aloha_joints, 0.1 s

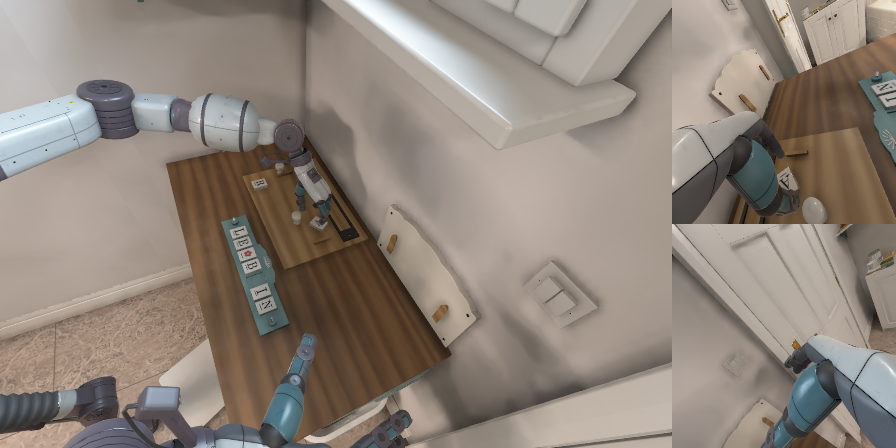R joints 64 53 -18 141 23 -95 131, 679 -275 423, 80 46 -40, 46 -88 -10, 119, tips 21 -14 152, 30 130 154, 6 130 155. L joints 103 47 -83 72 107 -56 -46, 856 265 85, -2 0 -100, -46 89 2, 38, tips 21 -18 153, 22 -98 155, 9 -54 92. Torso joints 431. Base. Camera 590 -336 855, 32 54 -78, 91 -41 9
[1.795, 0.812, -1.448, 1.264, 1.874, -0.982, -0.794, 0.32, 0.021, -0.018, 0.153, 0.022, -0.098, 0.155, 0.009, -0.054, 0.092, 1.123, 0.927, -0.310, 2.459, 0.408, -1.653, 2.291, 1.00, 0.021, -0.014, 0.152, 0.030, 0.130, 0.154, 0.006, 0.130, 0.155, 0.431, 0.000, 0.000, 0.000]

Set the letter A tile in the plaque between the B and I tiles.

[1.772, 0.795, -1.459, 1.225, 1.822, -0.895, -0.714, 0.32, 0.021, -0.018, 0.153, 0.021, -0.097, 0.155, 0.009, -0.054, 0.092, 1.125, 0.927, -0.310, 2.459, 0.409, -1.654, 2.291, 1.00, 0.021, -0.014, 0.152, 0.030, 0.130, 0.154, 0.006, 0.130, 0.155, 0.431, 0.000, 0.000, 0.000]
